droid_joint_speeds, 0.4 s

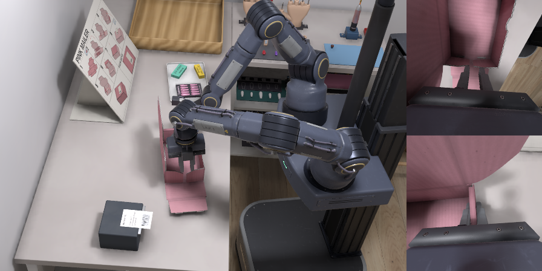R joints -40 53 -32 111 39 -10 -20, 546 -92 20, 60 -1 -80, -1 -100 0, 9. L joints 5 50 34 84 -45 71 -47, 513 95 81, -7 0 -100, -100 0 7, 20. Torso joints 472. Base. Camera 705 1253 1393, -14 -69 -71, -99 15 5

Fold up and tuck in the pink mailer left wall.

[0.01, 0.00, 0.01, 0.00, -0.01, -0.01, 0.01, 0.93, 0.15, -0.20, -0.02, 0.10, 0.08, -0.02, 0.45, 0.82, 0.002, 0.000, 0.000, 0.000]
